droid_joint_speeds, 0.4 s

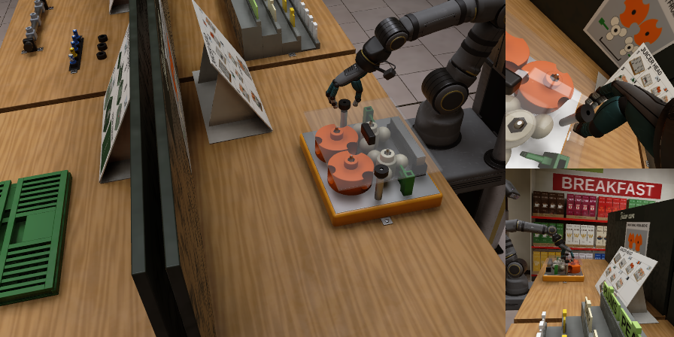R joints 3 -31 12 128 -9 49 26, 366 39 141, -1 0 -100, 97 -23 -1, 39, tips 13 14 104, 18 65 105, 3 65 105. Torso joints 393. Base. Camera 757 1114 949, -9 -74 -67, -98 19 -8

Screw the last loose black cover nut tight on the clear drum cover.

[-1.17, 0.20, -1.46, -0.32, 0.79, 0.41, -2.54, 0.51, 0.000, 0.000, 0.000, 0.000, 0.000, 0.000, 0.000, 0.000, 0.000, 0.000, 0.000, 0.000, 0.000]
